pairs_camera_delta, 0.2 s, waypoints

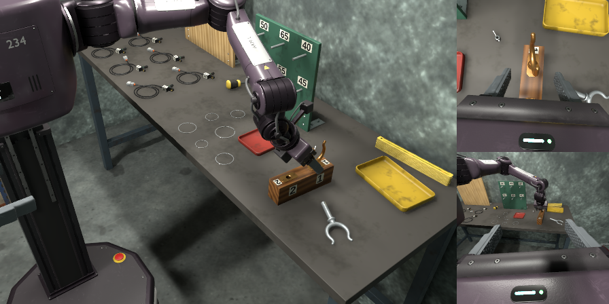R -323 52 645, 71 -32 63, 70 38 -60, 110. L 206 21 1135, 53 42 74, 51 53 -67, 75. Camera 810, 0 -79 -61

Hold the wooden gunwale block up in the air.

R: position x=+0 y=+0 z=+0 rotation rx=+0.0 ry=+0.0 rz=+0.0 | L: position x=+0 y=+7 z=+6 rotation rx=-0.5 ry=-0.3 rz=+0.4
